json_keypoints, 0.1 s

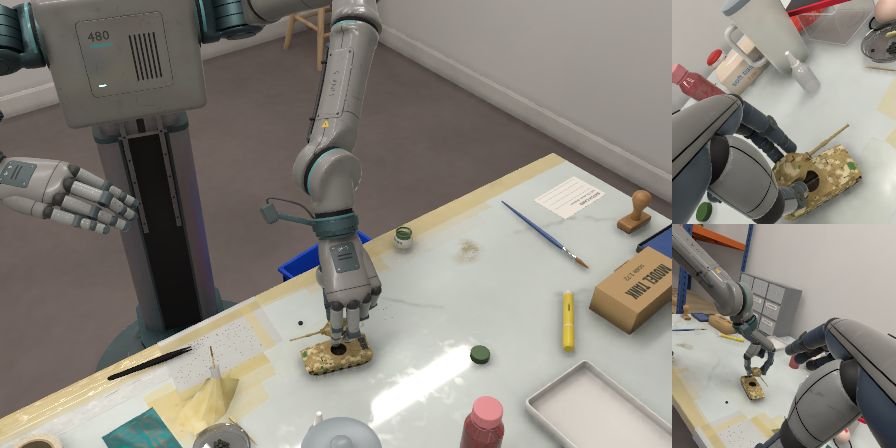R 512 -73 999, -6 59 -81, 66 63 41, 93, tips 15 -10 122, 21 103 119, 4 105 123, -13 105 119, -28 101 98. L 657 205 824, -3 -2 -100, -100 1 3, 28, tips 15 -26 122, 24 -69 123, 6 -69 123, -8 -30 69, -18 -30 61. Camera 1303 -7 1565, -74 24 -63, 32 95 -1
{"right": {"points": [519.0, -144.0, 1095.4, 475.0, -108.9, 975.3, 549.1, -37.5, 1022.2], "thumb": [14.8, -9.7, 122.0], "index": [21.3, 103.4, 119.1], "middle": [3.9, 105.1, 122.9], "ring": [-12.6, 105.4, 119.5], "little": [-28.3, 101.5, 98.4]}, "left": {"points": [659.9, 207.6, 943.7, 632.5, 205.2, 824.4, 680.9, 204.5, 823.1], "thumb": [15.5, -25.7, 122.4], "index": [24.0, -69.4, 123.0], "middle": [6.1, -68.8, 122.9], "ring": [-8.5, -29.5, 68.7], "little": [-17.8, -30.5, 61.2]}}

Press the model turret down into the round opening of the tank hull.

{"right": {"points": [519.1, -143.7, 1095.4, 475.0, -108.8, 975.3, 549.1, -37.3, 1022.2]}, "left": {"points": [659.1, 208.2, 941.7, 639.3, 205.6, 822.2, 672.3, 205.1, 821.3], "thumb": [16.0, -32.0, 121.1], "index": [23.1, -66.1, 121.9], "middle": [6.0, -65.7, 122.0], "ring": [-8.9, -29.5, 68.0], "little": [-16.2, -30.8, 61.3]}}
